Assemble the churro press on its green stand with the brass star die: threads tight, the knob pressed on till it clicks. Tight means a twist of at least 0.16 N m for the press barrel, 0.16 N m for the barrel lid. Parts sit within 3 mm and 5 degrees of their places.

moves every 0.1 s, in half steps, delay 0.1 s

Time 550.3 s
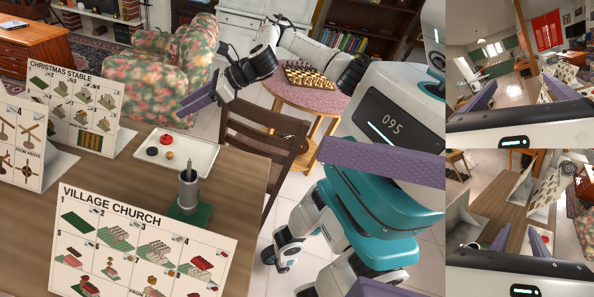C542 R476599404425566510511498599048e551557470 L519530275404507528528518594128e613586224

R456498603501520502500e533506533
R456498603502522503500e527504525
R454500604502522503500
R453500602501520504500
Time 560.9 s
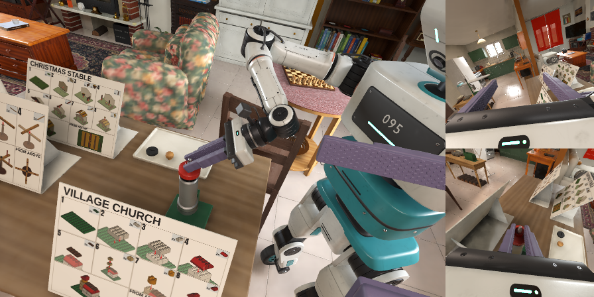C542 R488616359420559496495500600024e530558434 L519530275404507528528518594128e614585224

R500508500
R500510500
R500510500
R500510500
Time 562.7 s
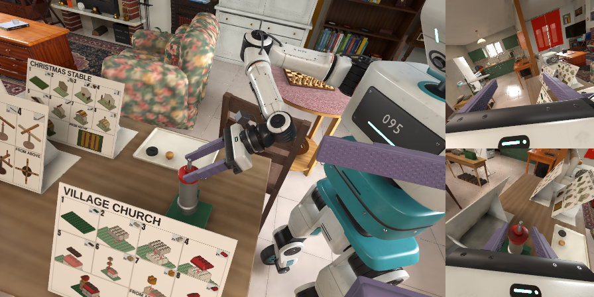C542 R488620360420560496495500600064e530560434 L519530275404507528528518594128e614586224

hold
hold
R500498500500500497500
R500482500505494486500e506472511
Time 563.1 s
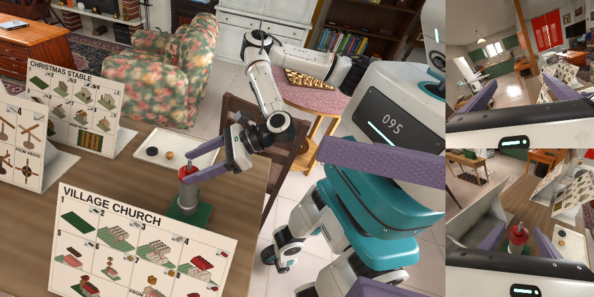C542 R488619359420560496495500600078e530560434 L519530275404507528528518594128e614586224

R500464500508490474500e510456520
R503454498508488468500e512454526
R503454498507486467500e512460516
R503454498509486465500
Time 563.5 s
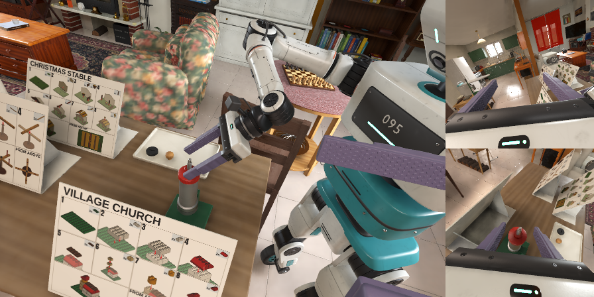C542 R488612359433574494487496599078e533551438 L519530275404507528528518594128e614586224

R504458499509486465500
R504470499508486468500
R503482500508486468500
R503496500510486467500
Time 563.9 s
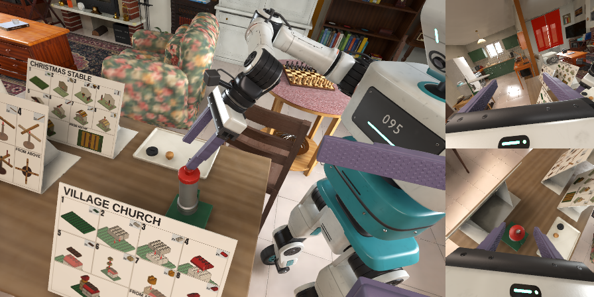C542 R489604359455589493475495597078e533546437 L519530275404507528528518594128e614585224

R506510501510488467500
R506526501507488467500
R503540500508486468500
R502552503508486468500
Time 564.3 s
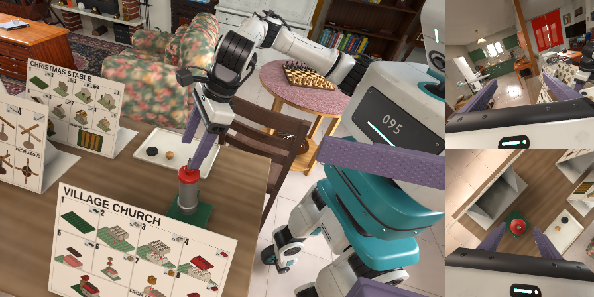C542 R490607359479598496465497594078e531549431 L519530275404507527528518594128e614585224

R504556502508488468500
R502558503506492478500
R501556502504496489500
R500548500502498496500
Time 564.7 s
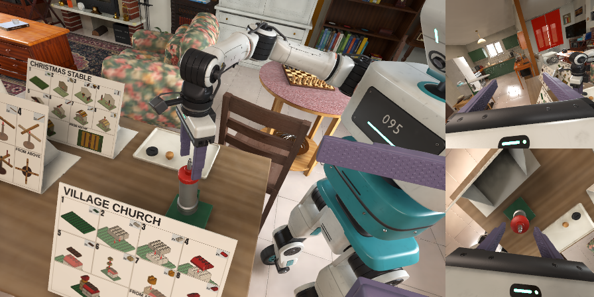C542 R491620360499600500457500590078e529556424 L519530275404507527528518594128e614585224

R500536500
R498522501
hold
hold
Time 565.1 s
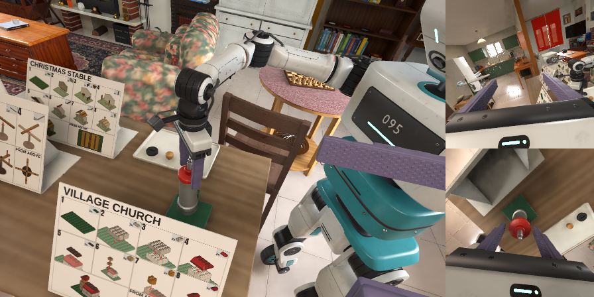C542 R490626360500600500457500590078e529558424 L519530275404507528528518594128e614585224

hold
R500498500500500500474
hold
hold
hold
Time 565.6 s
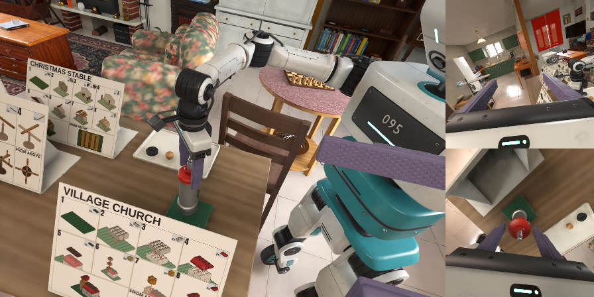C542 R490626360500600500457500590068e529558424 L519530275404507528528518594128e614585224

hold
hold
R500502500500522500500
R500502500500562500493
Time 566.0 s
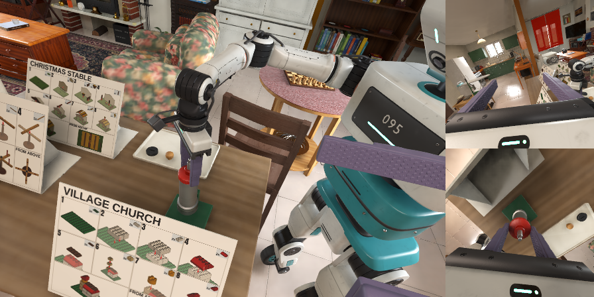C542 R491626360500600500462500593059e529558424 L519530275404507528528518594128e614585224

R500502500500588500504
R500502500501596502500
R500502503501598502500e502488503
R500502503500598500500
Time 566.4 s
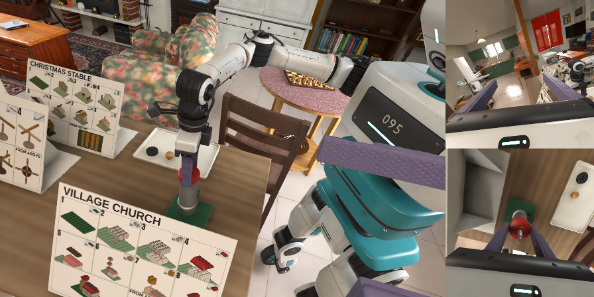C542 R491626359500600500531500595059e529557424 L519530275404507528528518594128e614585224

R500502503500598500500
R500502503500598500500
R500502503500598500500
R501502504500598500500
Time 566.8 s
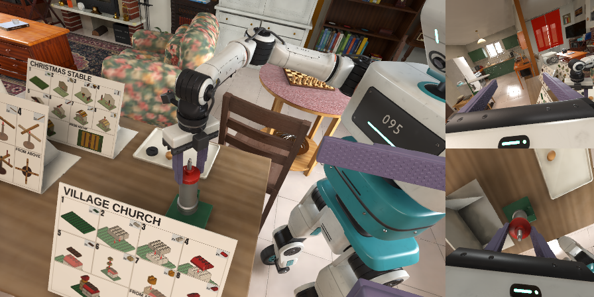C542 R490626359500600500587500549059e529556424 L519530275404507528528518594128e614586224

R501502504500598500500
R501502504500598500500
R502502506500576500500
R504500505502536499500
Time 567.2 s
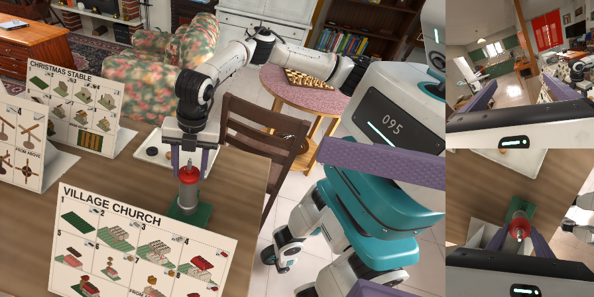C542 R490626359500600499599500484059e529555424 L519530275404507528528518594128e614585224

hold
hold
R501500502500500500500
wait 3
R500500500500500500500
hold
hold
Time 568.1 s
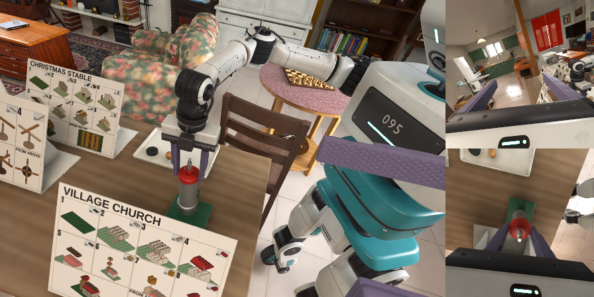C542 R490626359500600499598500479059e529555424 L519530275404507528528518594128e614585224

hold
R500500500500500500514
R500500500500500500511
hold
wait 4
